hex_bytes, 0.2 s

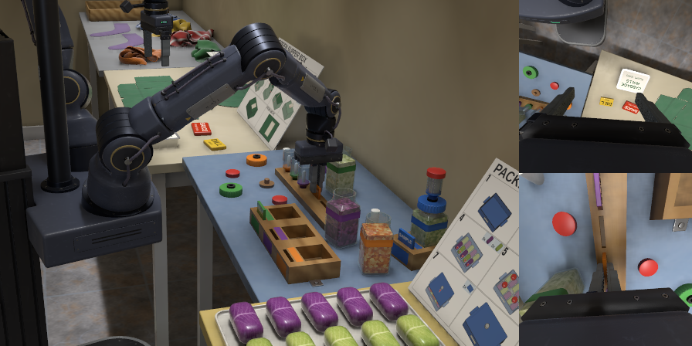R 166 700 1592, 0 100 0, -95 0 -32, 5. L -270 456 1899, 0 100 0, -51 0 86, 110. Base. Camera 742, 1 39 92, 100 -3 0

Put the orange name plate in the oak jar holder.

82A8176E7800800800FFF800800800800800800000800800800
